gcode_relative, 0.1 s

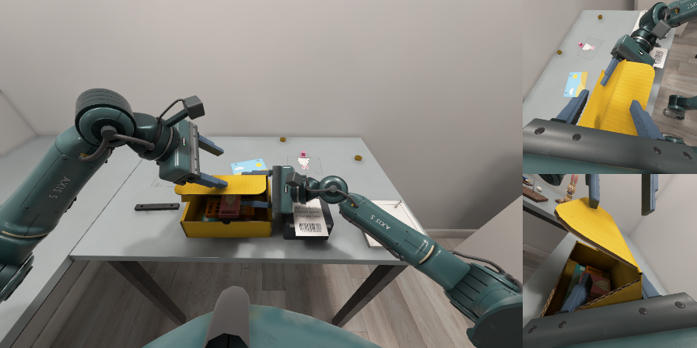R 476 -15 122, 33 93 -19, 71 -11 69, 62. L 454 41 217, 34 -59 -73, -93 -7 -37, 72. Base. Head -7 41. Camera 112 -10 489, 75 -9 -66, -12 -99 0

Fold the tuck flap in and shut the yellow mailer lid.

T1 G91 G1 X0.0 Y0.0 Z0.0 A0.0 B0.0 C0.0 S56.7
T2 G91 G1 X2.8 Y-0.4 Z-12.2 A0.0 B0.0 C0.0 S71.7
